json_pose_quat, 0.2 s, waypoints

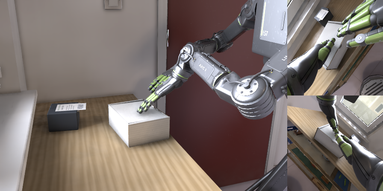R 395 -178 102, 12 19 -97, 84 51 21, 28, tips 55 104 74, 27 143 97, 4 151 106, -17 145 97, -39 123 85. L 436 -46 87, -15 2 -99, -97 19 15, 29, tips 56 -104 74, 26 -144 97, 4 -153 102, -18 -145 98, -39 -123 85. Base. Camera 614 893 458, -9 -95 -31, -100 9 -1
{"right": {"position": [0.395, -0.178, 0.102], "rotation": [0.009, 0.482, 0.869, 0.113], "gripper": 0.028, "thumb": [0.055, 0.104, 0.074], "index": [0.027, 0.143, 0.097], "middle": [0.004, 0.151, 0.106], "ring": [-0.017, 0.145, 0.097], "little": [-0.039, 0.123, 0.085]}, "left": {"position": [0.436, -0.046, 0.087], "rotation": [0.051, 0.634, -0.770, -0.055], "gripper": 0.029, "thumb": [0.056, -0.104, 0.074], "index": [0.026, -0.144, 0.097], "middle": [0.004, -0.153, 0.102], "ring": [-0.018, -0.145, 0.098], "little": [-0.039, -0.123, 0.085]}, "base": [0.000, 0.000, 0.000]}

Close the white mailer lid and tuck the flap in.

{"right": {"position": [0.472, -0.206, 0.142], "rotation": [0.041, 0.493, 0.861, 0.116], "thumb": [0.056, 0.104, 0.075], "index": [0.027, 0.144, 0.097], "middle": [0.004, 0.153, 0.103], "ring": [-0.018, 0.144, 0.098], "little": [-0.039, 0.123, 0.086]}, "left": {"position": [0.436, -0.041, 0.097], "rotation": [0.053, 0.634, -0.769, -0.063], "gripper": 0.028, "thumb": [0.055, -0.104, 0.074], "index": [0.027, -0.144, 0.097], "middle": [0.005, -0.150, 0.106], "little": [-0.039, -0.122, 0.086]}}
